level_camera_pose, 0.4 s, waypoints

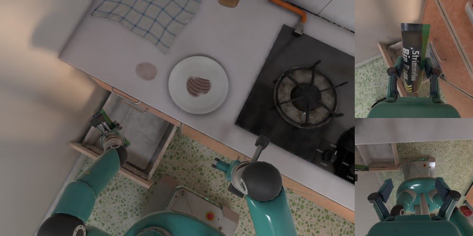R 154 702 -45, 0 100 0, 89 0 -46, 96. L -266 968 108, -33 83 45, 81 0 59, 49. Camera 1614, 0 99 16, 100 0 0
R539675239500600500589500454096 L434742277467583545581500559049

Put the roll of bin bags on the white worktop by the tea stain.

L433704277475583550589500545040
